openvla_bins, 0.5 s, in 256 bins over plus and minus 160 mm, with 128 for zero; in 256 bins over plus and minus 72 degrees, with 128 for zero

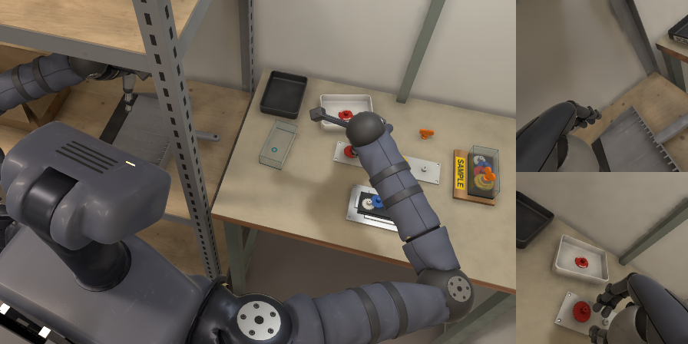R 231 -57 1115, 0 53 85, 44 -76 48, 17, tips 15 31 124, 24 63 125, 6 63 125, -10 40 66, -21 39 60. L -286 -197 1164, 0 53 85, -28 81 -51, 96, tips 15 12 123, 21 -106 124, 4 -106 125, -12 -107 122, -28 -104 102. Camera 982, 0 -53 -85

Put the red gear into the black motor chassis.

124 129 156 128 129 130 46 128 128 128 128 128 128 128 128 128 128 128 128 128 128 128 128 128 128 128 128 128 255 128 128 128 128 128 128 128 128 128 128 128 128 128 128 128
